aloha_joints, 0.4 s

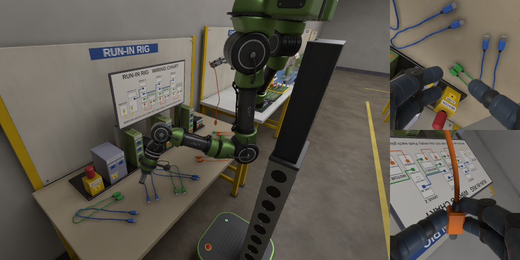R joints 38 16 137 45 -107 -103, 493 -281 593, 47 81 -35, -67 58 47, 10, tips 0 -14 144, 12 12 146, -12 13 146. L joints 42 -15 124 -20 -86 -100, 349 449 248, 41 -8 -91, -41 87 -26, 26, tips 0 22 146, 12 -21 146, -12 -21 146. Torso joints 821. Base. Camera -173 834 843, 50 -71 -50, -80 -60 5
[0.732, -0.261, 2.171, -0.349, -1.507, -1.745, 0.20, 0.000, 0.022, 0.146, 0.012, -0.021, 0.146, -0.012, -0.021, 0.146, 0.657, 0.284, 2.397, 0.789, -1.872, -1.798, 0.08, 0.000, -0.014, 0.144, 0.012, 0.012, 0.146, -0.012, 0.013, 0.146, 0.821, 0.000, 0.000, 0.000]

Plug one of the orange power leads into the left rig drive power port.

[0.733, -0.261, 2.171, -0.349, -1.506, -1.745, 0.20, 0.000, 0.023, 0.145, 0.012, -0.021, 0.146, -0.012, -0.021, 0.146, 0.657, 0.284, 2.398, 0.789, -1.873, -1.798, 0.00, 0.000, -0.001, 0.138, 0.012, 0.000, 0.142, -0.012, 0.001, 0.142, 0.821, 0.000, 0.000, 0.000]
